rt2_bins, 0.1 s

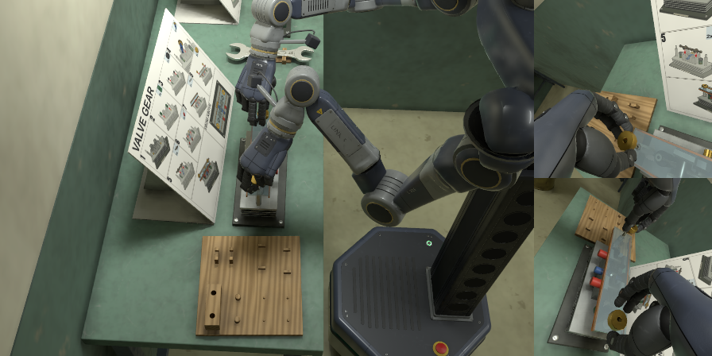R 478 -93 143, 0 0 -100, 26 97 0, 32, tips 15 24 124, 24 70 125, 6 70 125, -10 40 66, -21 39 59. L 478 101 158, 0 0 -100, -64 -77 0, 19, tips 14 -30 124, 24 -64 125, 6 -63 125, -10 -43 56, -22 -42 51. Base. Camera 417 814 1217, 3 -56 -83, -100 -5 0

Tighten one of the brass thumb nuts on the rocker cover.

0 128 128 128 128 128 128 171 128 128 128 128 128 128 128 128 128 128 128 128 128 128 128 128 128 128 128 128 128 244 128 128 128 128 128 128 128 128 128 128 128 128 128 128 128 128 128 128
